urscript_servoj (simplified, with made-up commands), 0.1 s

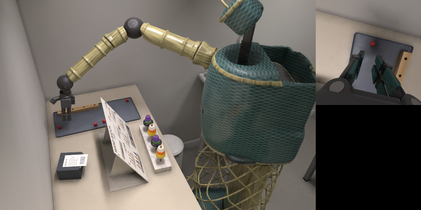R joints 107 25 42 73 -62 -51 19, 945 -213 973, 14 4 -99, 26 -97 0, 31. Torso joints 767. Base. Camera 453 1080 2058, -3 -79 -61, -100 3 1
servoj([1.8722, 0.4370, 0.7413, 1.2663, -1.0836, -0.8961, 0.3291])
rq_move(184)
set_torso([0.767])
set_base([0.000, 0.000, 0.0000])

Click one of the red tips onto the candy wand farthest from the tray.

servoj([1.8021, 0.3833, 0.7706, 1.1193, -1.0572, -0.8986, 0.2656])
set_base([0.000, 0.000, -0.0003])
